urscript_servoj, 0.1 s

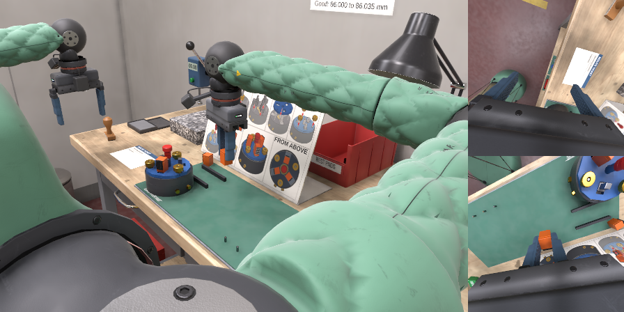R joints 89 11 -84 101 -91 95 -67, 657 196 139, 0 0 -100, 39 92 0, 21. L joints 76 93 -68 116 93 -96 -77, 565 628 169, 1 0 -100, 98 -19 1, 105. Torso joints 664. Camera 11 -320 508, 72 55 -41, 61 -80 0
servoj([1.5482, 0.1864, -1.4715, 1.7551, -1.5824, 1.6650, -1.1779]) # right
rq_move(206) # right
servoj([1.3284, 1.6153, -1.1950, 2.0180, 1.6276, -1.6759, -1.3497]) # left
rq_move(12) # left
set_torso([0.664])

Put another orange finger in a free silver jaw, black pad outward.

servoj([1.5640, 0.0849, -1.4656, 1.6686, -1.5806, 1.6686, -1.0229]) # right
rq_move(255) # right
